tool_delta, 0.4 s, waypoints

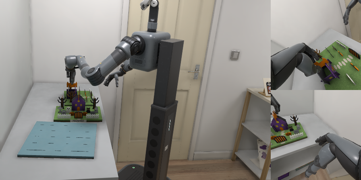R -139 686 2140, -19 85 -50, -86 10 50, 96, tips 17 -13 122, 29 106 123, 6 107 125, -18 107 121. L -416 620 1930, -2 100 7, 23 7 -97, 19, tips 16 -28 123, 25 -65 125, 6 -64 124, -13 -42 60. Base. Camera 764, 3 32 95, 100 -9 0

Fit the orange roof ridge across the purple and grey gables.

R500500500500500500500t500500500 L500492477500500500501t500501500i500499500m500499500r500502506 B500500500
